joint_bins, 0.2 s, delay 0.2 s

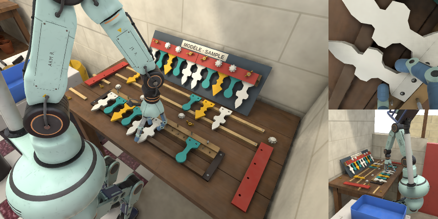R joints 31 12 135 5 29 -34, 238 -174 34, -9 -1 -100, 100 -2 -9, 85, tips 0 -95 140, 24 14 147, -24 14 147. Torso joints 184. Base. Camera -144 -540 676, 55 43 -71, 60 -80 -2

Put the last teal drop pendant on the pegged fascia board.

127 121 121 126 142 131 153 128 128 128 128 128 128 128 128 128 128 128 128 128
